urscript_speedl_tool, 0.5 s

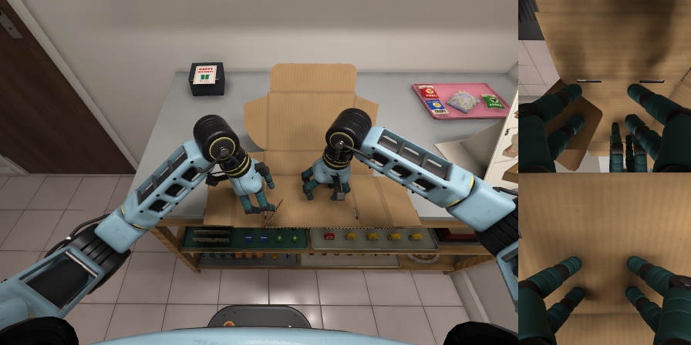R 168 525 313, 0 100 1, -100 0 1, 45, tips 19 -31 131, 19 30 131, -19 31 131, -19 -30 131. L 12 492 275, 40 92 -1, 1 1 100, 45, tips 19 31 132, 19 -31 131, -19 -30 131, -19 31 131. Base. Head 1 55. Camera 1343, 0 82 58, 100 0 0

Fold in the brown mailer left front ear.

speedl(in_tool([0.000, -0.001, 0.000, 0.00, 0.00, 0.00]), a=5) # right
rq_move(126) # right
set_thumb([0.000, 0.000, 0.000]) # right
set_index([0.000, 0.000, 0.000]) # right
set_middle([0.000, -0.003, -0.003]) # right
set_ring([0.000, 0.000, 0.000]) # right
speedl(in_tool([-0.029, -0.018, 0.032, 0.01, 0.30, 0.00]), a=5) # left
rq_move(152) # left
set_thumb([0.000, 0.000, 0.000]) # left
set_index([0.000, 0.000, 0.000]) # left
set_middle([0.000, 0.000, 0.000]) # left
set_ring([0.000, 0.000, 0.000]) # left
set_base([0.000, 0.000, 0.000])
set_head([0.00, 0.00])
